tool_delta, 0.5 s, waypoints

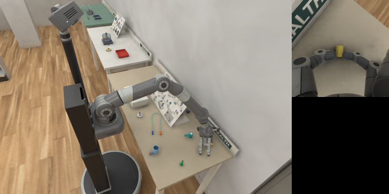R 528 1160 757, 37 86 -34, -56 -8 -83, 13, tips 0 -22 158, 30 124 158, 0 15 159, -30 123 159. Base. Camera 1169, 2 67 74, 100 -3 0

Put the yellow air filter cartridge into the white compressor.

R507501488500500500487t500517491i500484512m500476485r500488509 B500500500
